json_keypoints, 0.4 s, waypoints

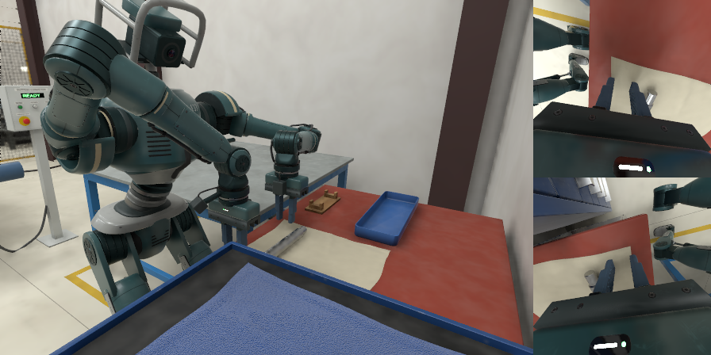R 379 -60 884, 1 0 -100, -100 -3 -1, 28. L 374 154 891, 1 0 -100, 100 4 1, 28. Base. Camera 806 -518 1248, -57 77 -29, 80 60 2
{"right": {"points": [377.6, -60.3, 1004.4, 402.6, -59.0, 884.6, 354.7, -60.6, 884.2]}, "left": {"points": [372.2, 153.7, 1011.0, 397.8, 154.7, 891.3, 349.9, 152.7, 890.6]}, "base": [0.0, 0.0, 0.000]}

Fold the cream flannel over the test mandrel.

{"right": {"points": [377.2, -60.2, 995.2, 402.4, -58.6, 875.4, 354.6, -60.1, 874.9]}, "left": {"points": [364.3, 164.5, 994.8, 389.1, 165.7, 875.0, 341.2, 163.7, 874.7]}, "base": [-0.1, -0.1, 0.000]}
